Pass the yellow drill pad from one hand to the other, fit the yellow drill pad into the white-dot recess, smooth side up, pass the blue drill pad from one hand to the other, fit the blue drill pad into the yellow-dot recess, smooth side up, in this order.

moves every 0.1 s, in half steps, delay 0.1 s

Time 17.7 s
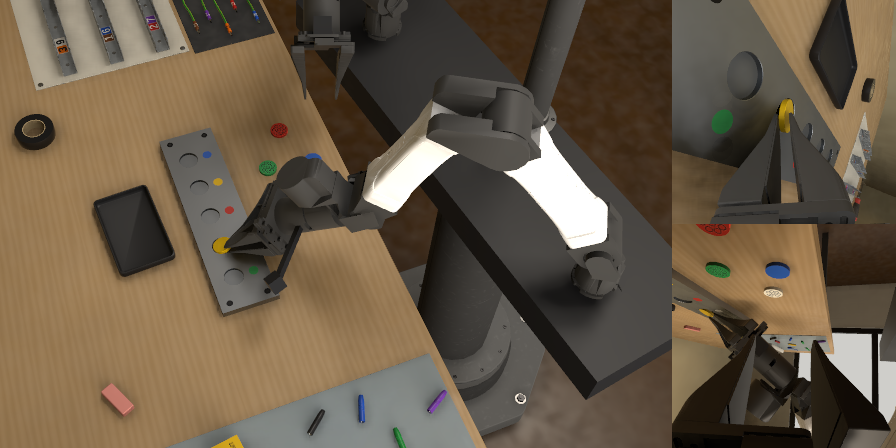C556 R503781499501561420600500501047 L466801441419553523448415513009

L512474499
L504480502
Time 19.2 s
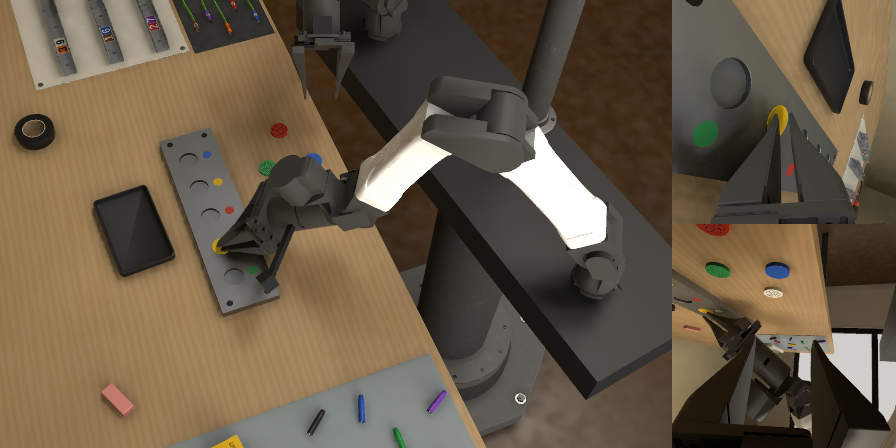C556 R503781499501561420600500501047 L462802443419553523448415513009

hold
R505510503 L524554501
R505518498 L528536498499500484500
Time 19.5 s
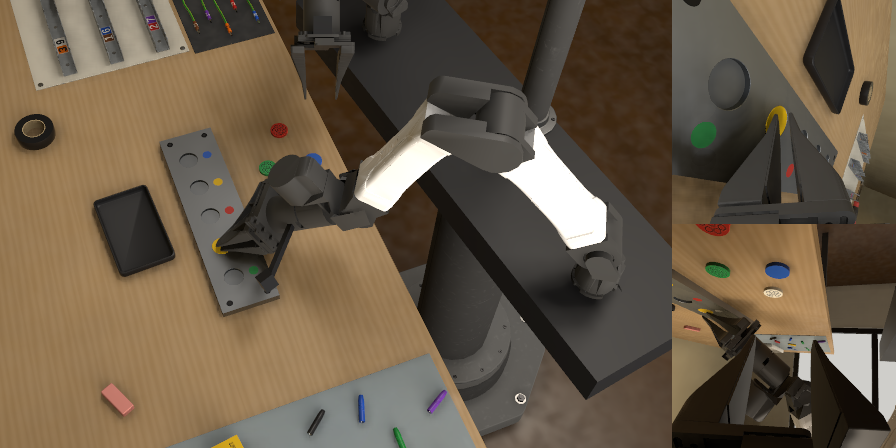C556 R503781499501561421600500501047 L462801443419553523448415513009

R504530493505500498500 L531512495500500487513
R499546484510500498500 L538478501500504491500
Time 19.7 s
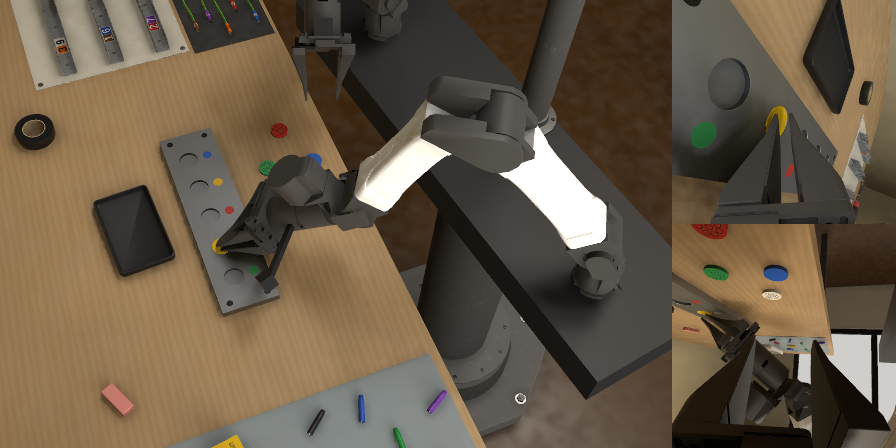C556 R503783498501561421600499501047 L462800442418552523449415513020

R497558479512500499500 L548450510502510496500
R497560479512500499500 L557422525505518507500
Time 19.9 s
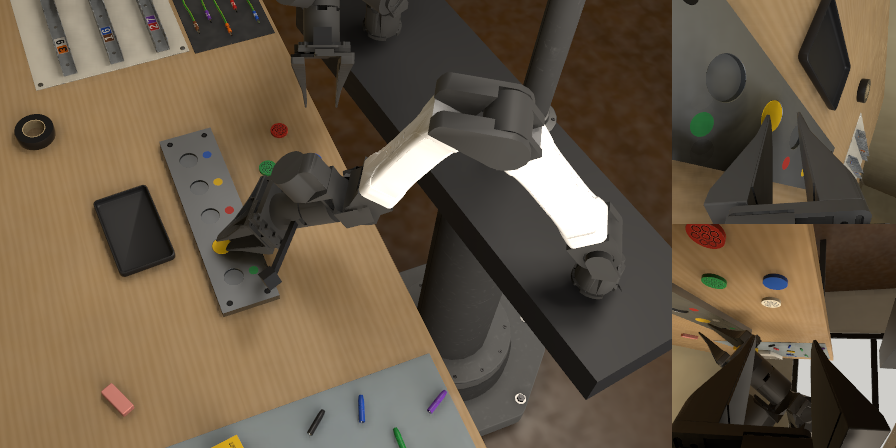C556 R503788496501564423600499501047 L466797443419554525448416514022

R498556481509502500500 L564400547511530519500
R500540487 L580398564514540522500
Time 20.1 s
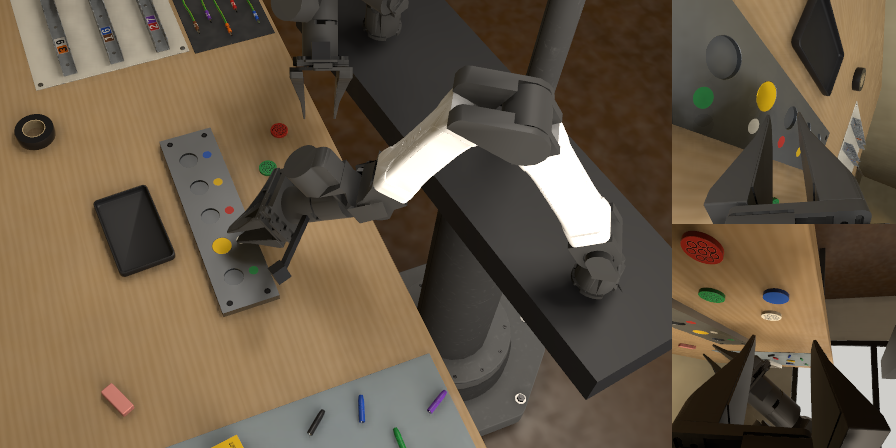C556 R502792495501566425600499501047 L470790446419550531452414515022

R503528495504500500500 L593406574517546524500
R503516499 L597420574515546523500
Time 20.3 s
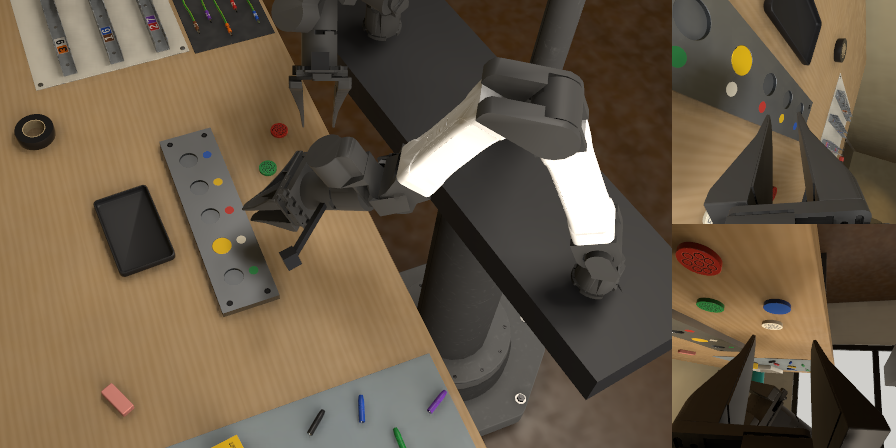C556 R502794494501566425600500501047 L478782452421543544460410516022

L595432566515544520500
L577446551512536517500
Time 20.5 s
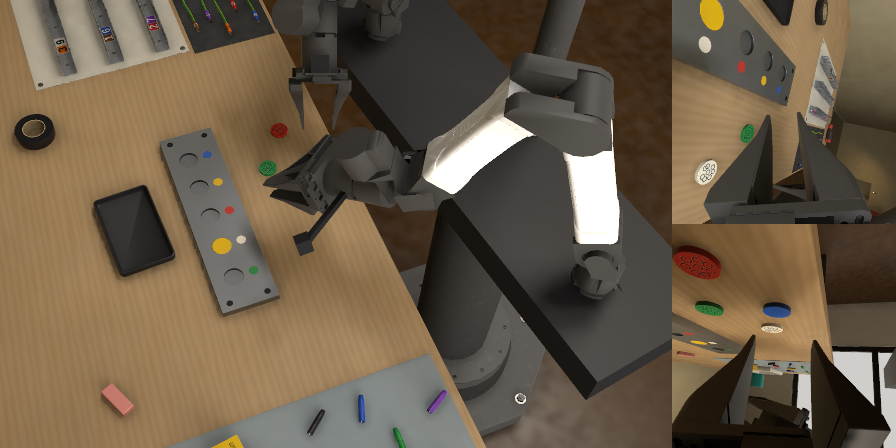C556 R502795493501567425600500501047 L485776457425536555468407517022

L558458537509528513500
L533472523
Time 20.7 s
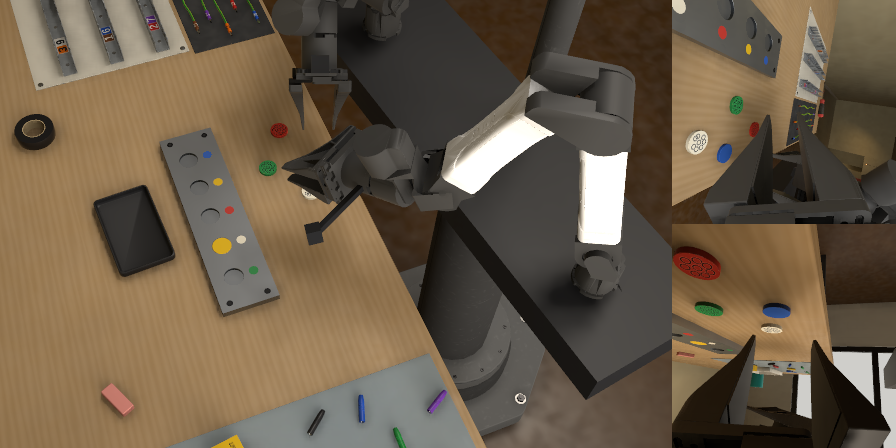C556 R502795493501567425600500501047 L491773461429532563472405517022

hold
L509488509
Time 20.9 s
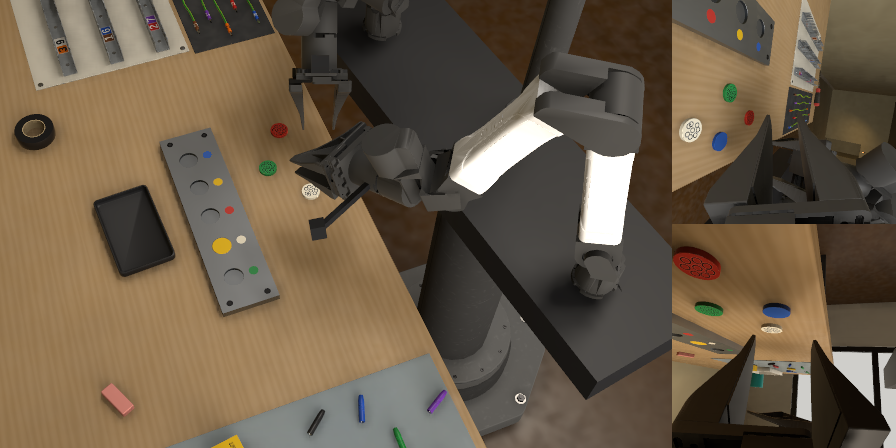C556 R502795493501567425600499501047 L492772461430531564473405517022

hold
R502508501
R500514496
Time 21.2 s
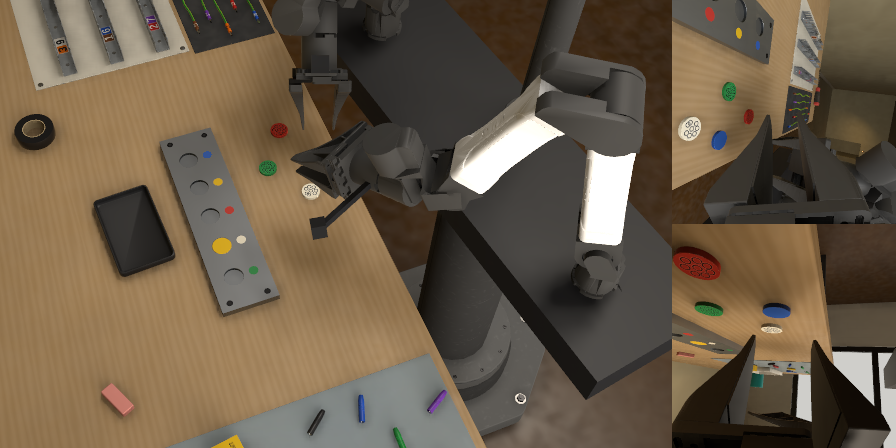C556 R502795493501567426600499501047 L492772462430531564473405517022

R499522488501502498500
R494534477
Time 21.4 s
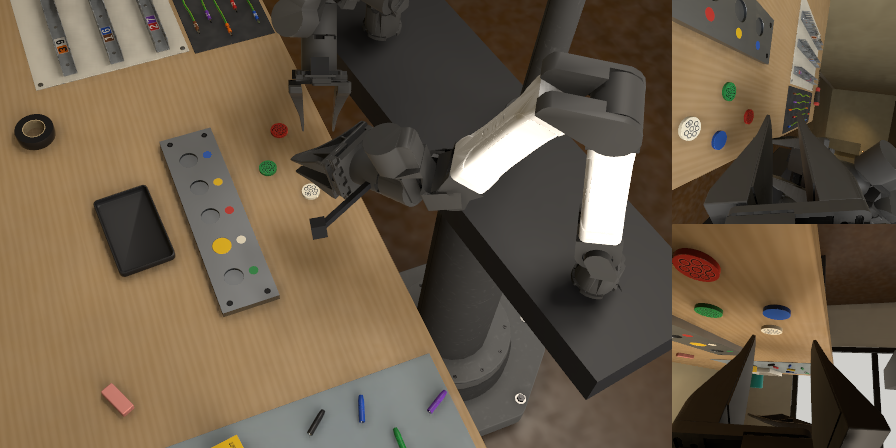C556 R502796493501567426600499501047 L492772462430531564473405517022

R492542467499502497500
R492544467499502497500
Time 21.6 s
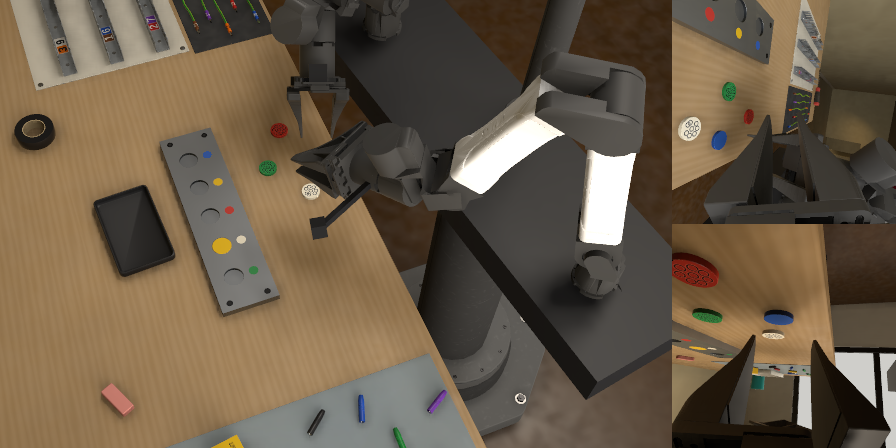C556 R501800490501566425600499500047 L492772462430531564473405517022

R496538471
R498530481
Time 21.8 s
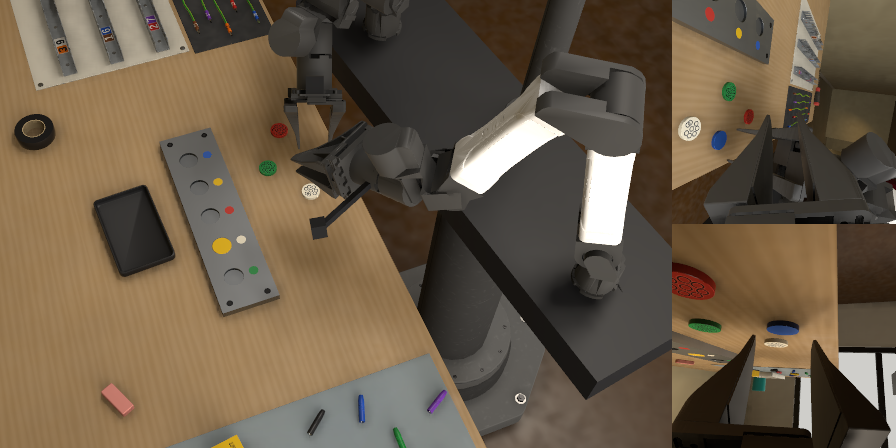C556 R501803487501566425600498500047 L492772462430531564473405517022

R501520489
R501512494
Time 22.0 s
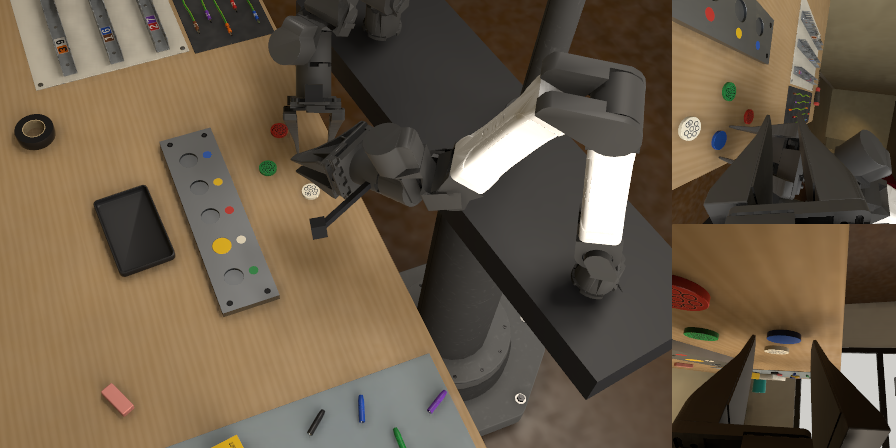C556 R500805486501566425600498500047 L492772462430531564473405517022

hold
R502506496
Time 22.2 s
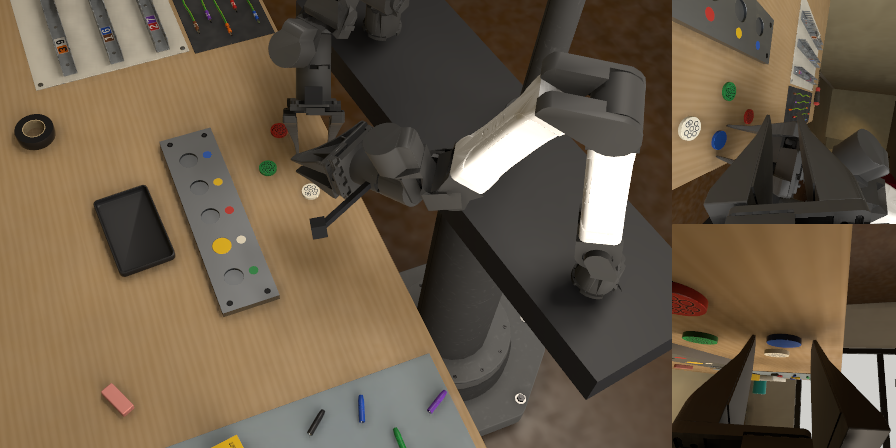C556 R500805486501566425600498499047 L492772462430531564473405517022

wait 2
R499504493500500500500
R498502490
R497502488
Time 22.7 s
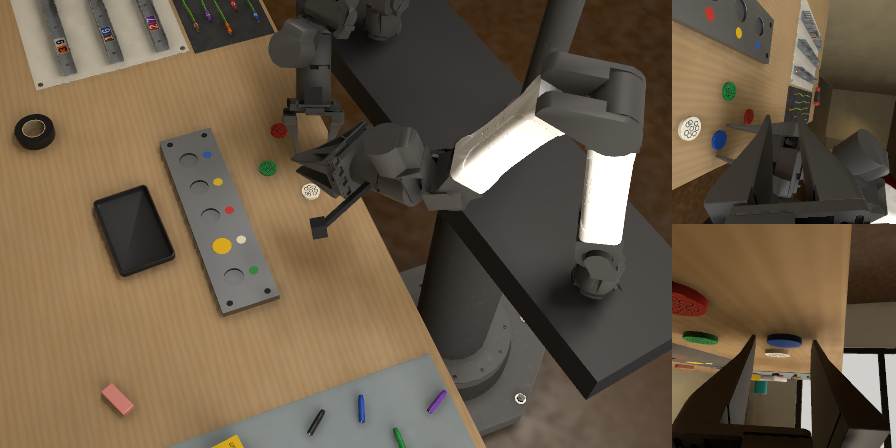C556 R500805486501566425600498499047 L492772462430531564473405517022

R496502485499500502480
R498500486
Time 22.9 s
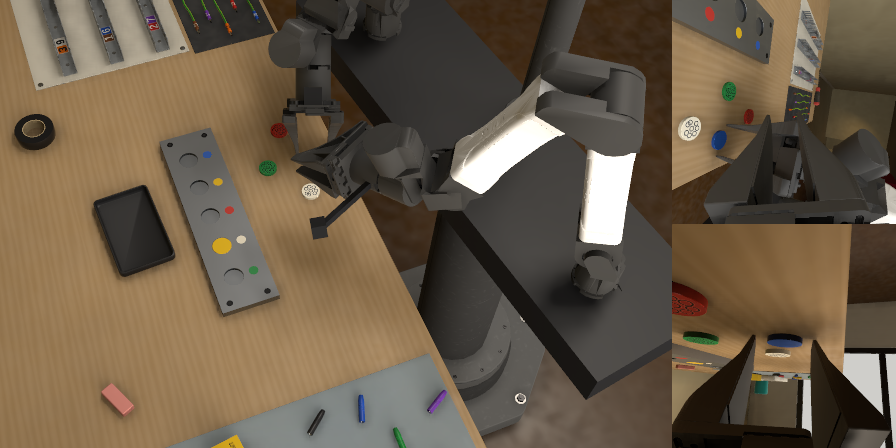C556 R500805485500566425600498498047 L492772462430531564473405517022

R500500487
R501500503500500500509 L500500500500500500500
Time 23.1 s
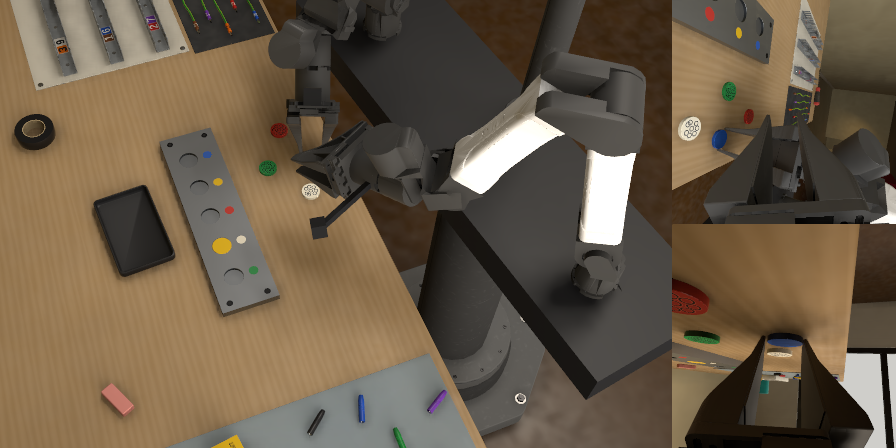C556 R500805484500566425600498499029 L492772462430531564473405517022

hold
hold
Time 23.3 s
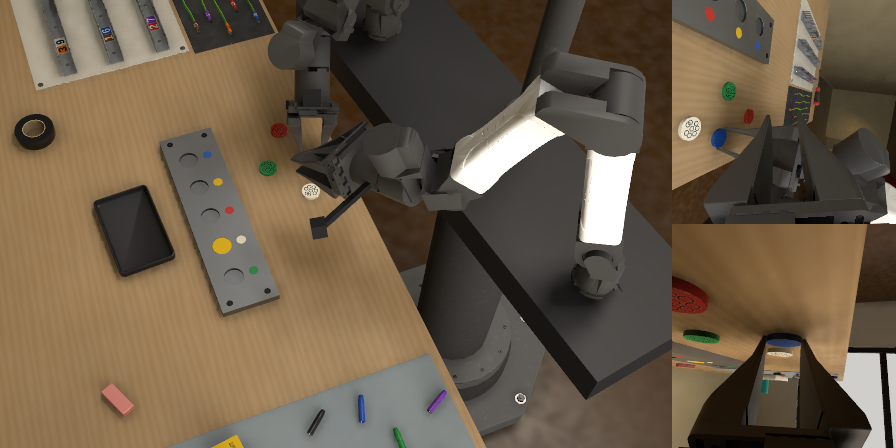C556 R500805484500565424600498498038 L492772461430531564473405517022

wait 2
R504502502
R503502499
R503502499
R502502496502500501489
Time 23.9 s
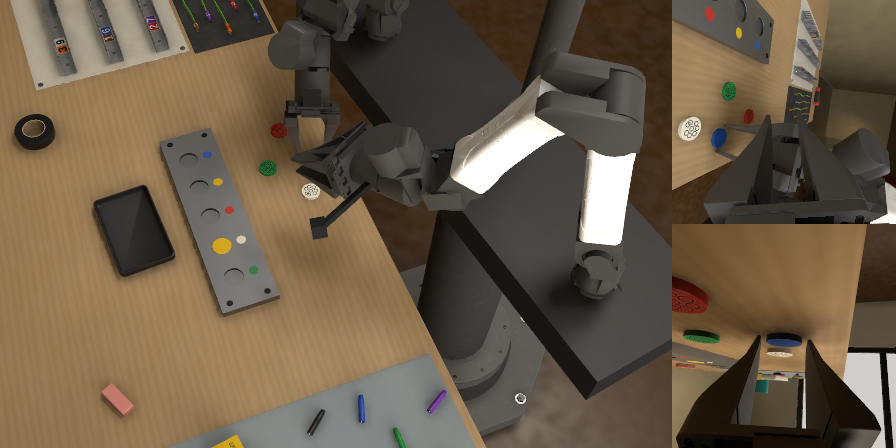C556 R500805484500565424600498499038 L492772461430531564473405517022

hold
R502502496500500500497
